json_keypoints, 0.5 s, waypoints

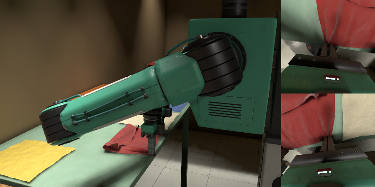R 341 -225 13, 1 0 -100, 2 -100 0, 2. L 316 -39 13, 1 0 -100, 1 -100 0, 6. Base. Camera -11 852 489, 37 -89 -26, -92 -38 -1
{"right": {"points": [340.7, -224.9, 133.2, 341.2, -213.6, 13.2, 341.5, -235.6, 13.2]}, "left": {"points": [314.5, -39.5, 133.2, 315.8, -52.4, 13.2, 315.4, -25.9, 13.2]}, "base": [0.0, 0.0, 0.000]}

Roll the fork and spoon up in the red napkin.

{"right": {"points": [366.0, -225.5, 154.4, 356.9, -212.5, 34.8, 357.1, -235.9, 34.6]}, "left": {"points": [341.0, -37.4, 158.0, 332.9, -50.0, 38.3, 332.5, -25.1, 38.3]}, "base": [0.0, -0.2, 0.000]}
